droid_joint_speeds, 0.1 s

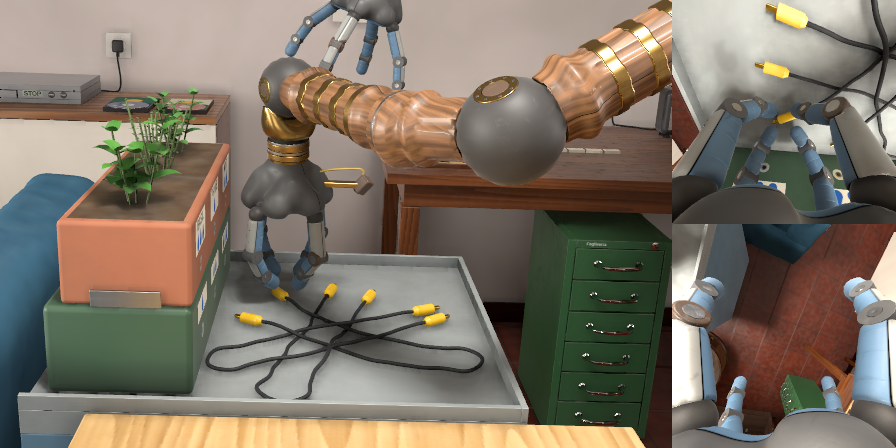R joints 62 84 -85 113 70 -87 152, 713 -341 289, 32 -5 -95, -22 -98 -2, 195, tips 0 -110 179, 109 0 179, 0 109 179, -109 0 179. L joints 31 60 -85 84 63 -85 15, 733 73 43, 2 -11 -99, -80 59 -8, 33, tips 0 26 179, 26 0 179, 0 -26 179, -26 0 178. Torso joints 360. Camera 495 1308 510, 13 -95 -30, -99 -14 3

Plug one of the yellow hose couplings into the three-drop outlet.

[0.00, -0.02, -0.02, 0.00, -0.03, 0.02, 0.00, 0.00, 0.000, 0.000, 0.000, 0.000, 0.000, 0.000, 0.000, 0.000, 0.000, 0.000, 0.000, 0.000, -0.04, 0.00, -0.15, -0.16, 0.02, 0.21, -0.04, 0.83, 0.000, 0.000, 0.000, 0.000, 0.000, 0.000, 0.000, 0.000, 0.000, 0.000, 0.000, 0.000, 0.017]
